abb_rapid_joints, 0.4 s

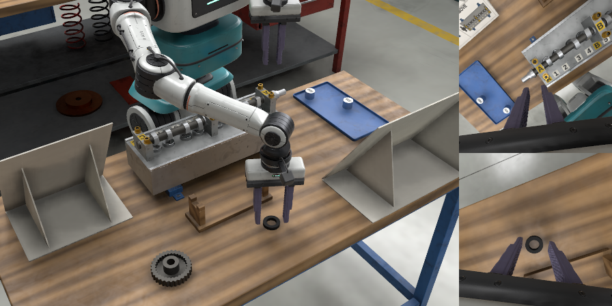R joints 84 30 -97 53 -88 79 64, 606 -277 33, 0 0 -100, -65 -76 0, 56. L joints 101 18 -79 112 106 -99 -123, 329 21 235, 0 0 -100, -64 -77 0, 26. Torso joints 373. Base. Camera 1213 -1029 995, -55 55 -62, 71 71 0
T_ROB_R: MoveAbsJ [84.4,29.7,-97.3,53.2,-87.8,78.9,64.2], vmax, fine, tool0;
T_ROB_R: g_MoveTo 56.3;
T_ROB_L: MoveAbsJ [101.1,17.7,-78.7,112.2,105.6,-99.3,-122.7], vmax, fine, tool0;
T_ROB_L: g_MoveTo 25.8;
Set_torso [373.1];
Set_base [0.0,0.0,0.0];

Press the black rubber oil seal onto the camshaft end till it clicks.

T_ROB_R: MoveAbsJ [82.8,29.4,-97.7,53.8,-88.5,77.2,65.3], vmax, fine, tool0;
